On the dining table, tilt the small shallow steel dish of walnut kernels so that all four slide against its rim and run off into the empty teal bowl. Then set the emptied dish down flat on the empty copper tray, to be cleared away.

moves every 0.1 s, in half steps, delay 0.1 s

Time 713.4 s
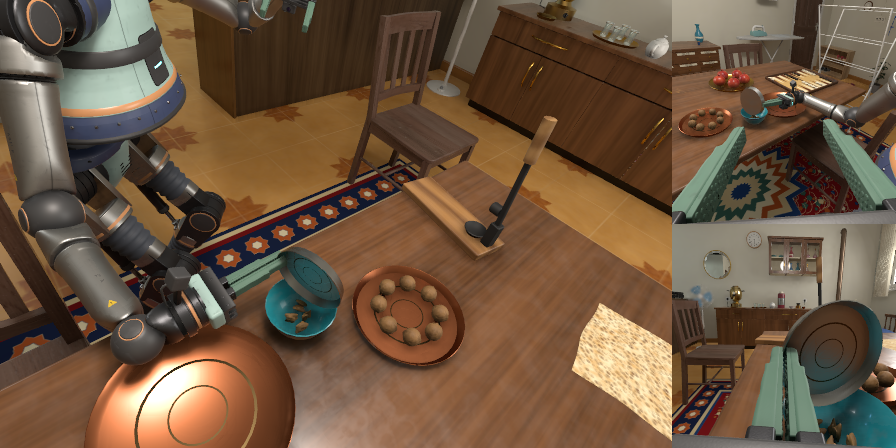C543 R499618355576489564565508424002e402619365 L484561468496523403402482500080e445590564

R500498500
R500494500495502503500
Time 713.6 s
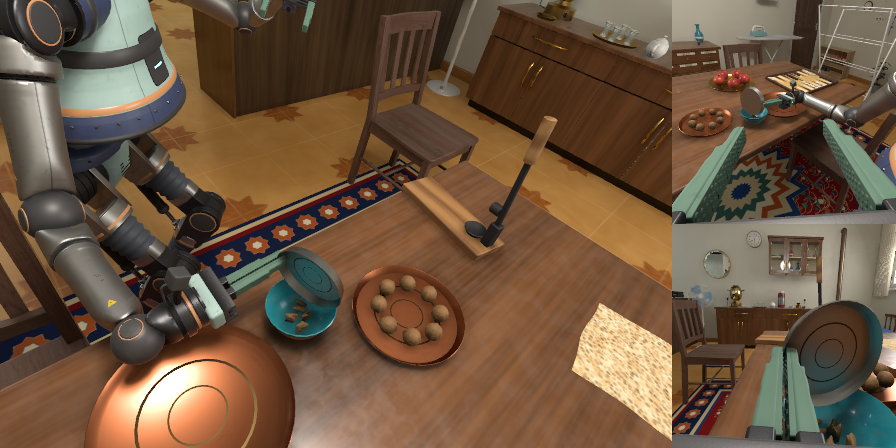C543 R499618355576489564565508424002e402619365 L484561467496523403402482500080e445590564

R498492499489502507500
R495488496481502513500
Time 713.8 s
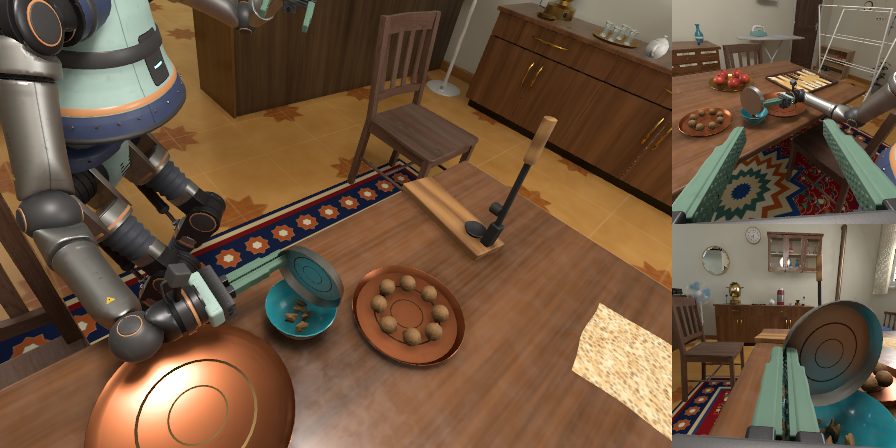C543 R499617355577494564564507424002e400619365 L484561468496523403402482500080e445590564

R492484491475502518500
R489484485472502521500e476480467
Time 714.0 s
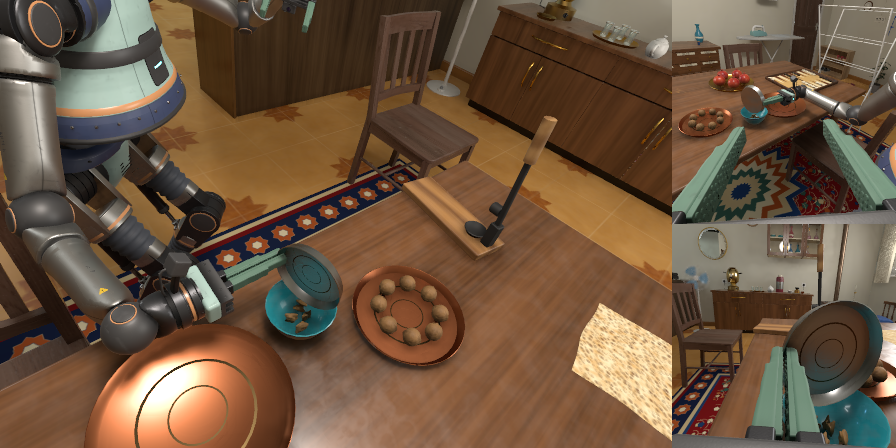C543 R498615354577508563563503422002e397617361 L484561467496523403402482500080e445590564

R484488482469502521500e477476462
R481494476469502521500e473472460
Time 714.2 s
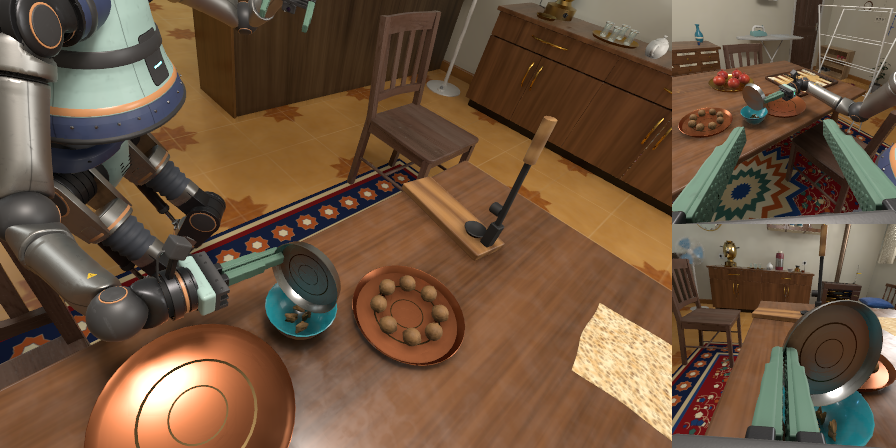C543 R496614352576522561562499422002e394615357 L484561468496523403402482500080e445590564

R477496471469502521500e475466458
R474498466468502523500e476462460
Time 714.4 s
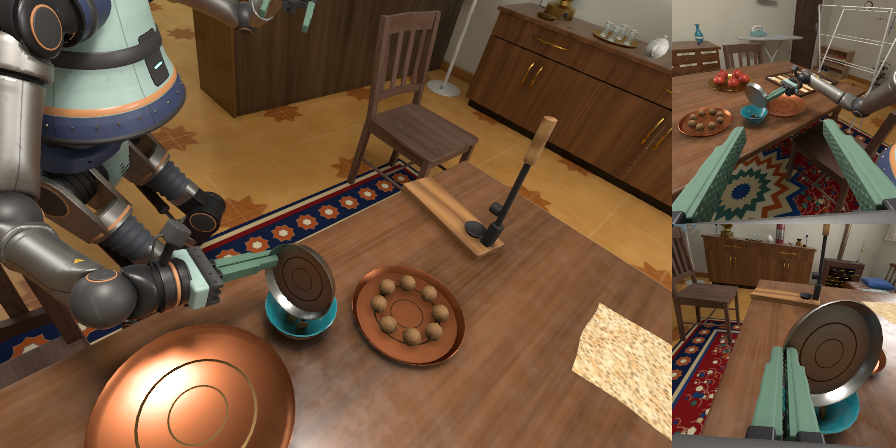C543 R494614349575532558562496422002e392611353 L484561467496523403402482500080e445590564

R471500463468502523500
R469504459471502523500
